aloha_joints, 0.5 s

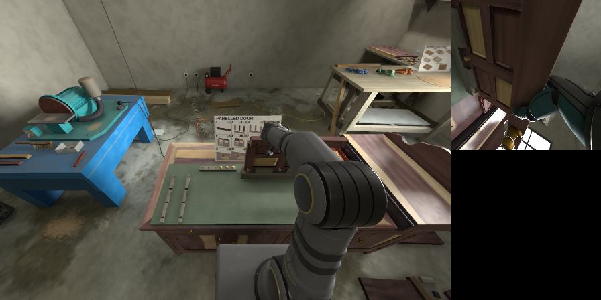R joints -6 10 -5 109 107 -42 -153, 520 -138 355, -5 -83 -56, 99 2 -12, 18, tips 16 24 105, 19 55 103, 3 54 103. Torso joints 582. Base. Head 0 45. Camera 21 159 806, 71 0 -71, 0 -100 0
[-0.100, 0.170, -0.087, 1.910, 1.865, -0.740, -2.675, 0.22, 0.016, 0.024, 0.105, 0.019, 0.055, 0.103, 0.003, 0.054, 0.103, 0.582, 0.000, 0.000, 0.000, 0.001, 0.786]

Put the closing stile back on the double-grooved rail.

[-0.070, 0.412, -0.064, 1.572, 1.962, -0.768, -2.809, 0.04, 0.014, 0.045, 0.099, 0.018, 0.045, 0.100, 0.003, 0.045, 0.099, 0.582, 0.000, 0.000, 0.000, 0.001, 0.786]
